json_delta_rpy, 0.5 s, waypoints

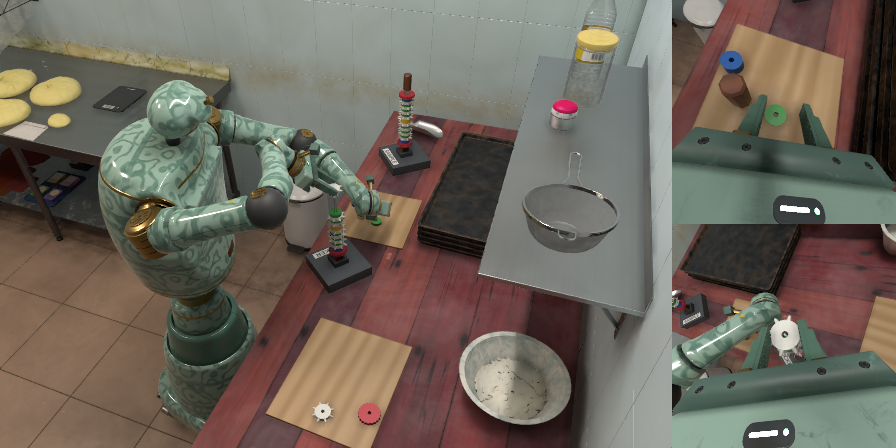R 461 56 1145, 70 19 -68, 20 -98 -6, 37. L 588 284 872, 15 69 -70, 98 -22 -1, 47. Base. Camera 614 -1205 2120, -9 75 -66, 100 8 -4

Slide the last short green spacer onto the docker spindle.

{"right": {"position": {"x": 3.9, "y": 10.7, "z": -8.7}, "rotation": {"roll": 0.2, "pitch": -0.2, "yaw": 0.1}, "grip": 0.31}, "left": {"position": {"x": -4.7, "y": 4.0, "z": -28.5}, "rotation": {"roll": 0.0, "pitch": 0.0, "yaw": 3.0}}, "base": {"forward": -0.2, "left": 0.0, "turn_left": 0.0}}
